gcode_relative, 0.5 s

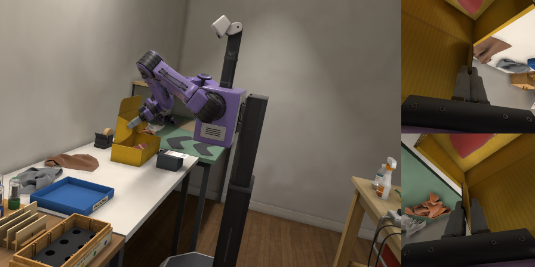R 504 -203 195, 44 -15 -89, 36 93 2, 14. L 480 46 191, 65 34 -68, -48 88 -2, 5. Base. Camera -161 1491 554, 19 -96 -22, -96 -23 17

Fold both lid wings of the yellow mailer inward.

T1 G91 G1 X-2.6 Y-11.7 Z-0.1 A-0.5 B0.2 C11.9 S46.0
T2 G91 G1 X-4.8 Y11.1 Z0.1 A0.4 B0.0 C-11.0 S7.2
